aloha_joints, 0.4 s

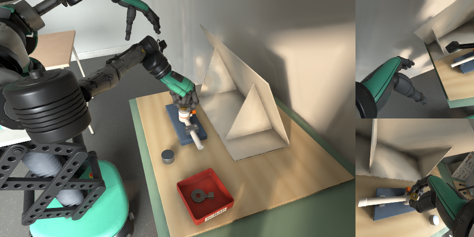R joints 124 63 -118 116 61 -83 97, 520 -296 93, -1 1 -100, 75 -67 -1, 18, tips 15 32 124, 24 64 125, 6 66 125, -9 41 57, -21 40 52. L joints 115 18 -79 98 71 -97 77, 496 -41 261, 0 0 -100, -100 0 0, 96, tips 15 12 123, 21 -106 124, 4 -106 125, -13 -107 122, -28 -104 102. Torso joints 220. Camera 269 -786 533, 31 67 -67, 89 -46 -5
[2.009, 0.322, -1.381, 1.715, 1.241, -1.688, 1.342, 1.00, 0.015, 0.012, 0.123, 0.021, -0.106, 0.124, 0.004, -0.106, 0.125, -0.013, -0.107, 0.122, -0.028, -0.104, 0.102, 2.167, 1.091, -2.066, 2.027, 1.068, -1.450, 1.701, 0.19, 0.015, 0.032, 0.124, 0.024, 0.064, 0.125, 0.006, 0.066, 0.125, -0.009, 0.041, 0.057, -0.021, 0.040, 0.052, 0.220]

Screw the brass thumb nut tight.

[2.010, 0.323, -1.379, 1.718, 1.243, -1.689, 1.343, 1.00, 0.015, 0.012, 0.123, 0.021, -0.106, 0.124, 0.004, -0.106, 0.125, -0.013, -0.107, 0.122, -0.028, -0.104, 0.102, 2.075, 0.869, -1.991, 1.818, 1.238, -1.773, 2.190, 0.03, 0.017, 0.043, 0.121, 0.022, 0.056, 0.123, 0.007, 0.060, 0.123, -0.010, 0.042, 0.056, -0.021, 0.041, 0.051, 0.220]
